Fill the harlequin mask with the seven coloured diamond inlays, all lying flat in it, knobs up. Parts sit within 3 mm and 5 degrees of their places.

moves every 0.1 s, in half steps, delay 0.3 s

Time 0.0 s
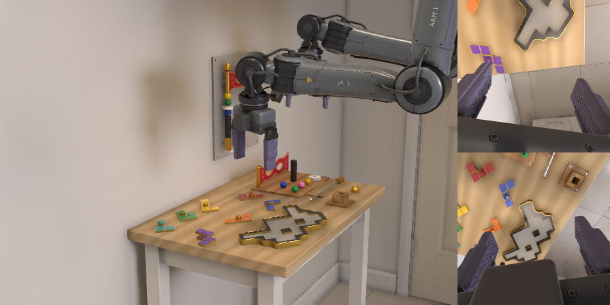C514 R555577677494600494600506500094e640542648 L514595593501600510563507423094e594545548

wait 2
Re496500488
hold
Re493498483
R501500502 L500500500500500500460
R511500508e501500488 L500500500500500500460
R526500520 L500500500500500500460
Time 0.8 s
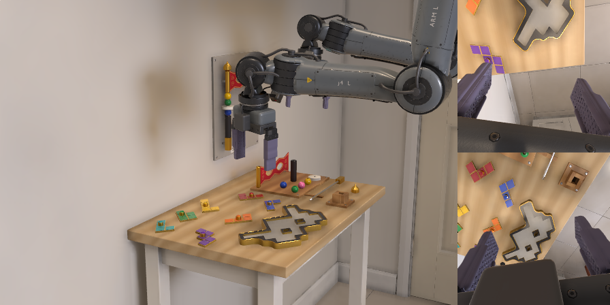C514 R555577677494600494600506500094e640542645 L514595593501600510563507423094e594545548

R550500539 L500500500500500500464
R571500557
R579500564
R579502564
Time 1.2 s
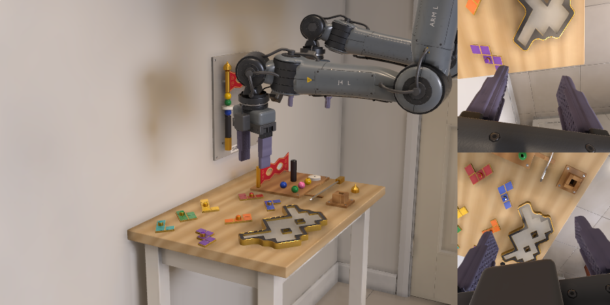C514 R559577680494600494600506500094e642542643 L514595593501600510563507423054e594545548

R579502564 L500500500
R581500563
R581500563
R579500564
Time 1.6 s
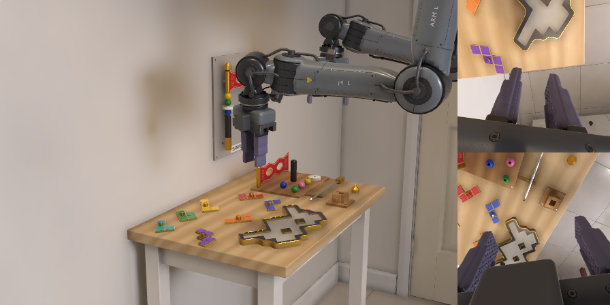C514 R576577694494600494600506500094e648544642 L514595593501600510563507423030e594545548

R579500564e500500504
R579500564
R579500562
R579500564
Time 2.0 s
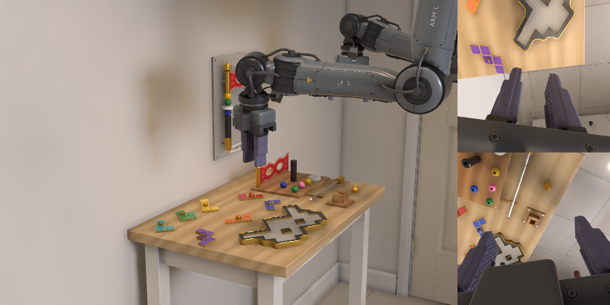C514 R594577708494600494600506500094e650544642 L514595593501600510563507423030e594545548

R579500564
R577500563
R567500553
R551500541
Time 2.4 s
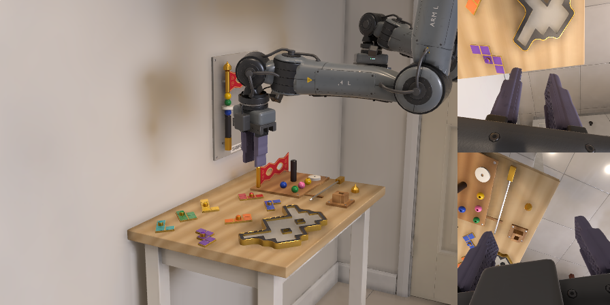C514 R612577723494600494600506500094e649544646 L514595593501600510563507423030e594545548

R534500525
R520500516
R509500509
hold
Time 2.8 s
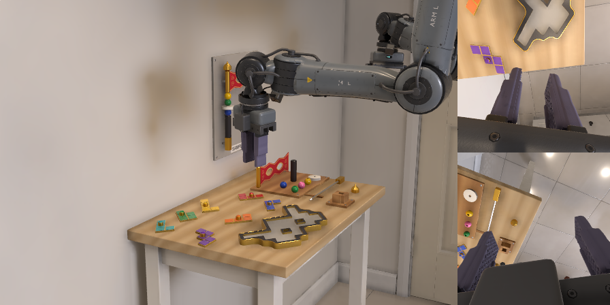C514 R625577733494600494600506500094e650544652 L514595593501600510563507423030e594545548

hold
hold
hold
L501502502500502500500
L501504502501506502500
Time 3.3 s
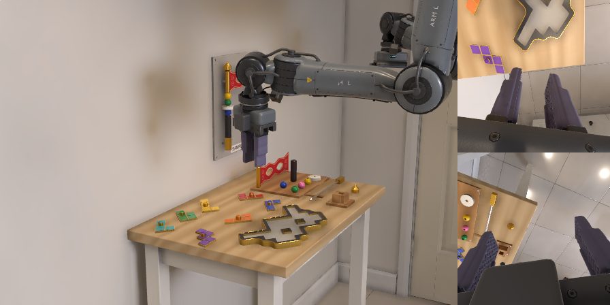C514 R627577735494600494600506500094e650544653 L514595593501600510563507423030e594545548

L500506504499512503500
L500508504500516504500
L501510506499520507500
L506512506498526505500
L504516507499530507500
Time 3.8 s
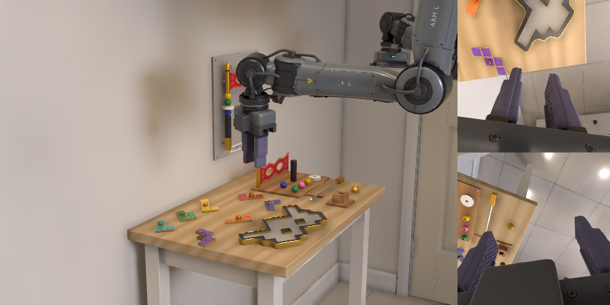C514 R627577735494600494600506500094e650544653 L514596593500600509558508419030e595545548

L502518508498532510500
L506518508496536509500e495502491
L506520506494542510500e494500494
L506522508493546513500e501500493
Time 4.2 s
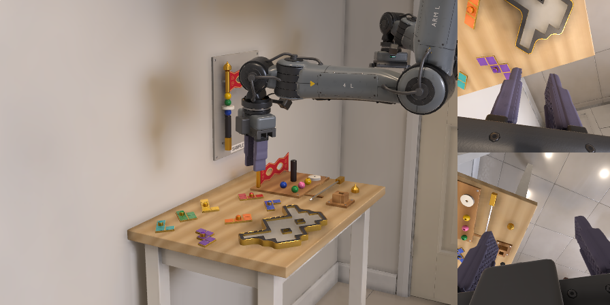C514 R627577735494600494600506500094e650544653 L515599595496600509539510409030e596545546

L507524505491548514500e504500491
L509526504490550512500e504502491
L510526502489554513500e505502488
L511526499484556513500e505500488
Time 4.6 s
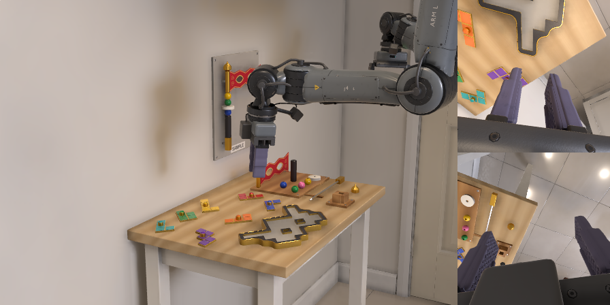C514 R627577735494600494600506500094e650544653 L516603597490599506507507400030e596545544

L512528496482558514500e505500488
L512528493480560513500e508502489
L515526490477562512500e507502487
L514524488475562513500e507500487
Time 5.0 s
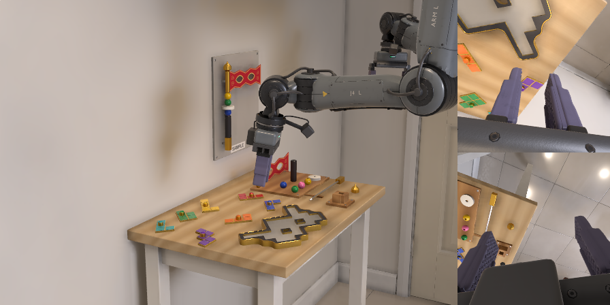C514 R627577735494600494600506500094e650544653 L518609597482598502466496406030e597545542

L515524485473564512500e507500487
L517522482471564509500e507500487
L516520480468562508500e507500487
L516518478466562509500e505500488
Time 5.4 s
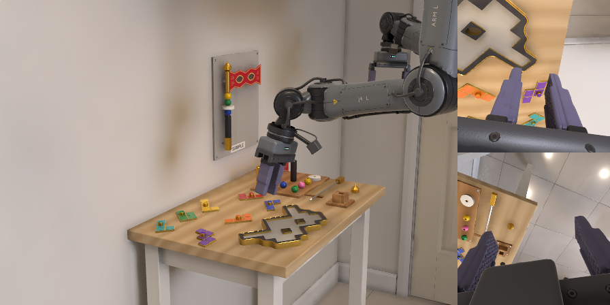C514 R627577735494600494600506500094e650544653 L521615594472596495428476435030e598546539

L516516475464562508500e507500487
L517514473462558509500e507500487
L516510475461556507500e505500488
L516508475462554505500e506500490
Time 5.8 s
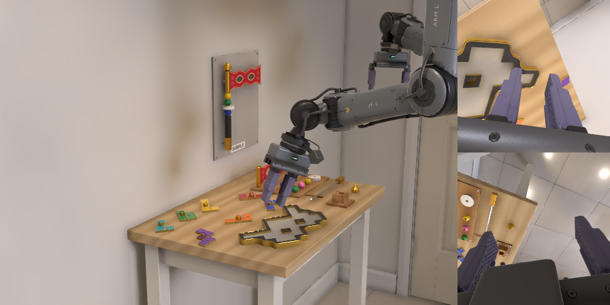C514 R627577735494600494600506500094e650544653 L525619590462592488410460483030e600546537

L515504474461552503500e506498490
L516504471461548503500e506498490
L515502474461544503500e504500491
L515498476462542502500e505500493
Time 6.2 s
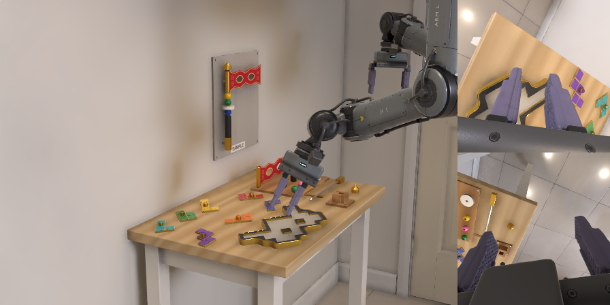C514 R627577735494600494600506500094e650544653 L529622584451585480415458533030e601545534

L511496478464538501500e505500493
L511498478467532502500e503500494
L510498481470528503500e503500494
L509496484473526501500e503498494
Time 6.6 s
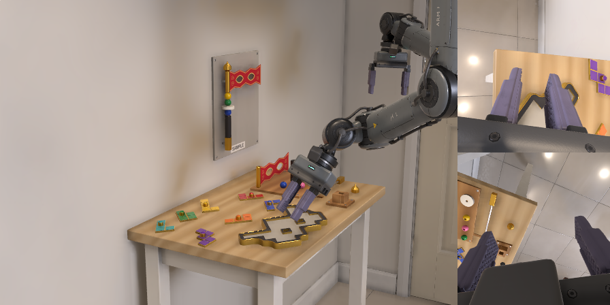C514 R627577735494600494600506500094e650544653 L532621579442577475434473570030e603545532

L509496486477522499500e503498494
L508496489481518499500e503500496
L504496491485512501500
L503498494489508501500
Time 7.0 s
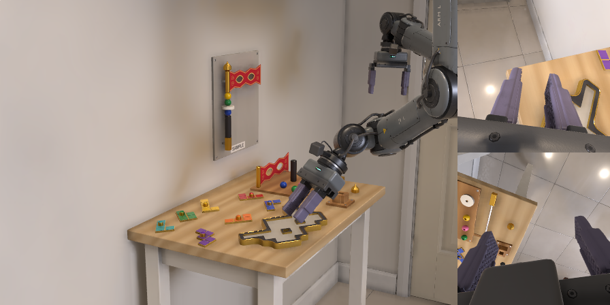C514 R627577735494600494600506500094e650544653 L534621574435571471451490587030e603545530

L501498497494506501500
hold
L500500500
hold
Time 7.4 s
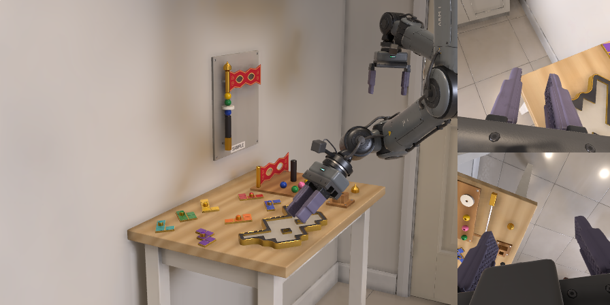C514 R627577735494600494600506500094e650544653 L536620573433568470459499591030e603545530

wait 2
B504498500
B513492500
B523486500
B533480500
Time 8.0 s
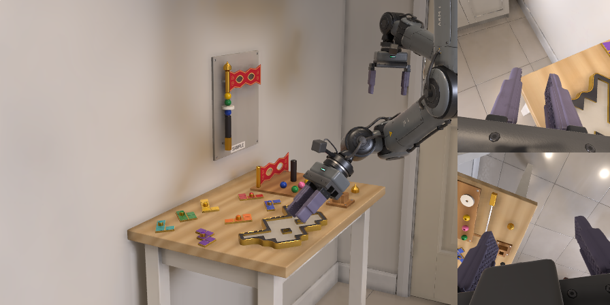C514 R627577735494600494600506500094e650544653 L536620573432567470459500591030e603545530

B541475500
B548472500
B552469500
B554467500
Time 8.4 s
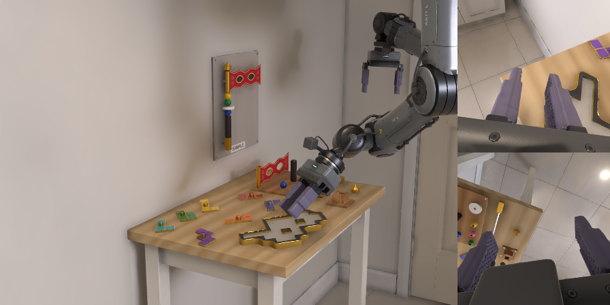C514 R621577747494600494600506500094e643544667 L530620584432567470460500591030e596545544

B554467500
B552469500
B548472500
B542475500
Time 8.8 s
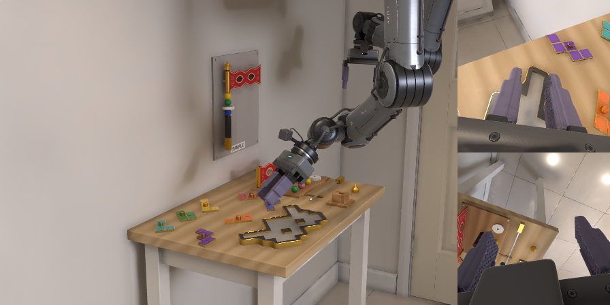C514 R609577771494600494600506500094e630544692 L517620609432567470460500591030e583545569

B534479500
B525485500
B515491500
B506497500
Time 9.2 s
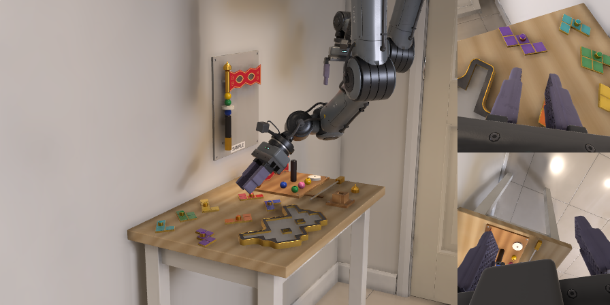C514 R597577793494600494600506500094e620544712 L506620630432567470459500591030e573545589

hold
hold
hold
hold
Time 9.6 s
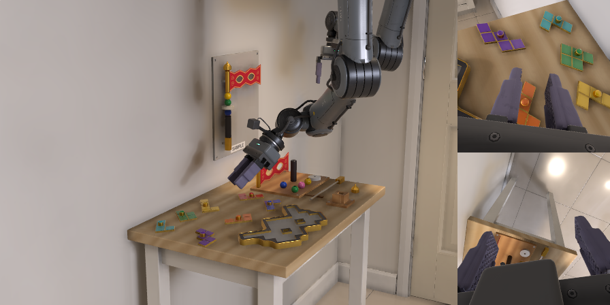C514 R594577798494600494600506500094e618544716 L503620636432567470459500591030e571545593

L500500500
hold
hold
R500502500 L500502500
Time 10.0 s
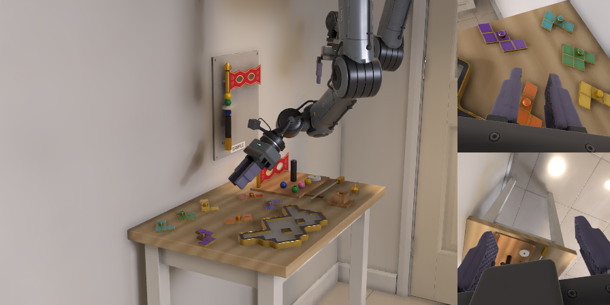C514 R595577798494600494600506500094e618544716 L503620636432567470459500591030e571545593

R500512500e500512500 L500512500e500512500
R500528500e500528500 L500528500e500528500
R500540500e500540500 L500540500e500540500
R500542500e500542500 L500542500e500542500
R500534500e500540500 L500534500e499540498
R500520500e500526500 L500520500e499526498
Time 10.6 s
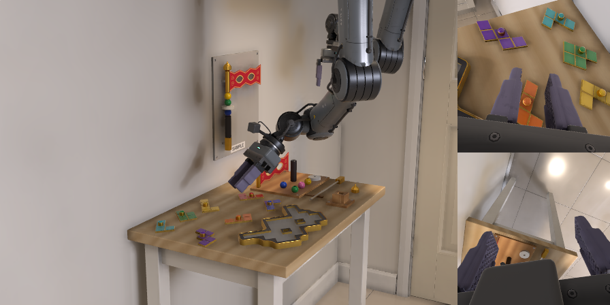C514 R595581798494600494600506500094e618549716 L503625636432567470459500591030e571550593

hold
hold
hold
hold
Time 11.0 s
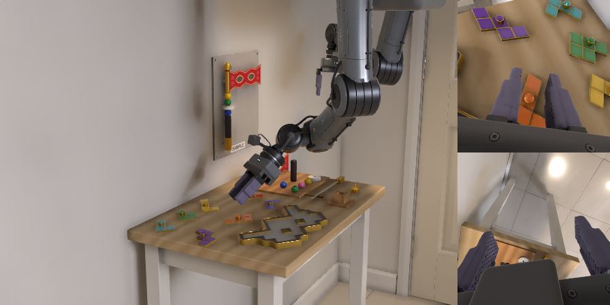C514 R595588798494600494600506500094e618555716 L503631636432567470459500591030e571556593

hold
L499528503e517500518
L500554504e520502533
L505550504
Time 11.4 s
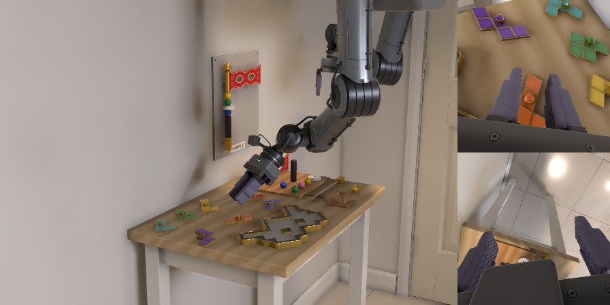C514 R594588798494600494600506500094e618555716 L503631636432567470459500591030e571556593

L501532502
L499518498
L500512500
hold
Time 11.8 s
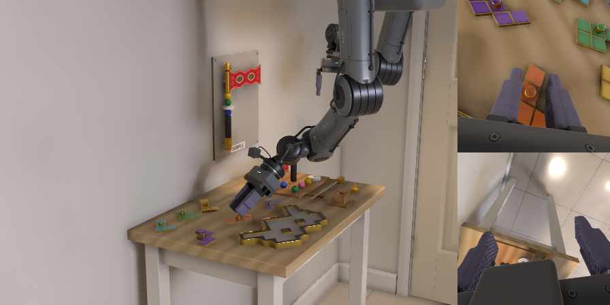C514 R595588798494600494600506500094e618555716 L503640636432567470459500591030e573556598

hold
L500500500500500500470
hold
hold
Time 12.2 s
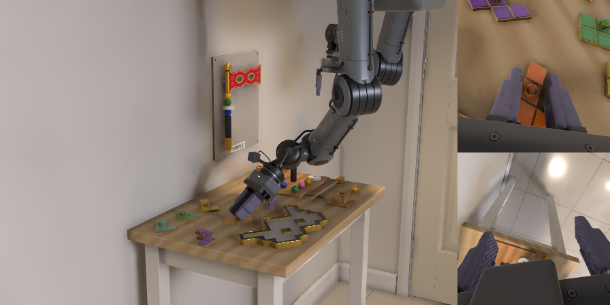C514 R595588798494600494600506500094e618555716 L503642636432567470459500591030e573556599

hold
hold
hold
L500498500
L500490500
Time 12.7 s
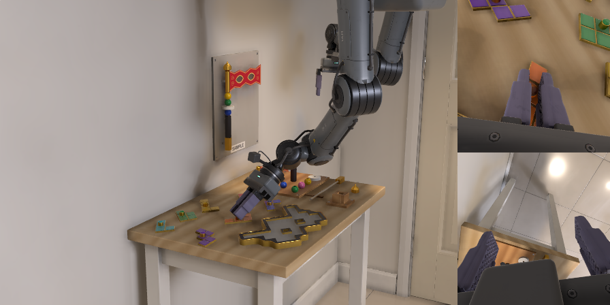C514 R594588798494600494600506500094e618555716 L503642636432567470459500591013e573556599

L500482500
L500474500
L500470500
L500474500
L500484500
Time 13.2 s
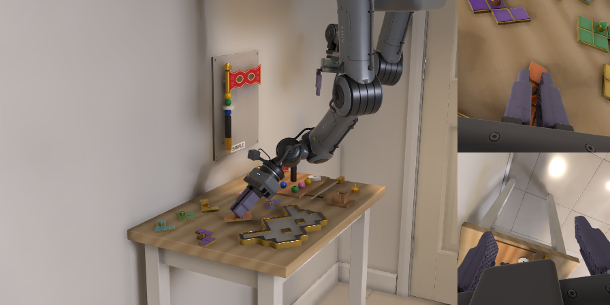C514 R595588798494600494600506500094e618555716 L503639636432567470459500591013e573556597

hold
hold
hold
L500488500500506500500
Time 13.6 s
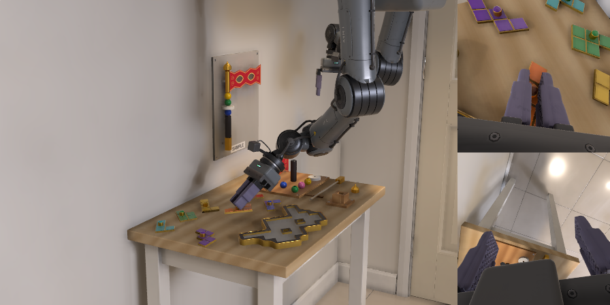C514 R594588798494600494600506500094e618555716 L503634636432567470459500591013e574556596

L504478500500512500500
L511480499500522500500
L514484501500534500500
L516488500500538500500
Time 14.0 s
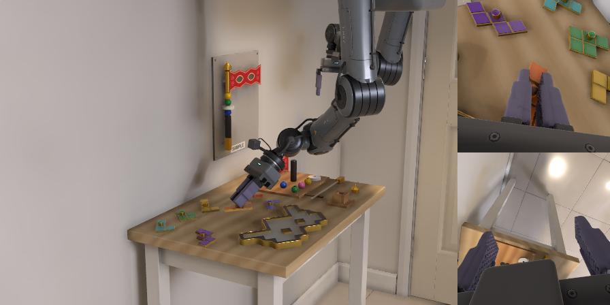C514 R594588798494600494600506500094e618555716 L504632636431567473463500593013e574556592

L516492500500538500500
L515496503500536500500
L517500502500536500500
L517500502500538500500
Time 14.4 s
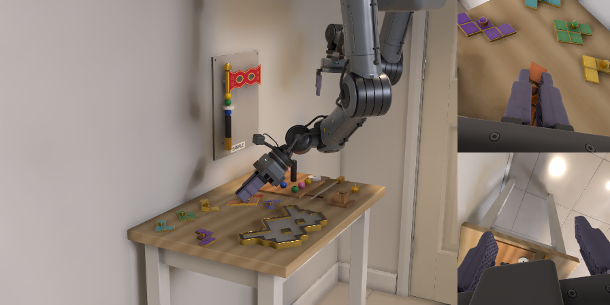C514 R595588798494600494600506500094e618555716 L507629637426567492490500599013e573552576

L516500500500538500500
L516500500502538499500
L517500502502538499500
L517500502500538500500
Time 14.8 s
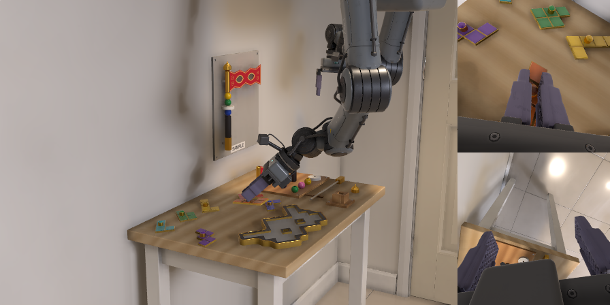C514 R595588798494600494600506500094e618555716 L511629637427567513518501598013e569547563

L517500502500536500500
L516500500500536500500
L516500500500538500500
L517500502500538500500
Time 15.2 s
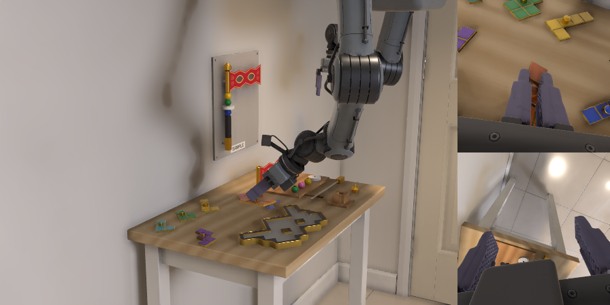C514 R594588798494600494600506500094e618555716 L515629638434567533545500589013e561540552

L517500502500538500500
L519500501500538500500
L518500500500536500500
L518500500502536499500
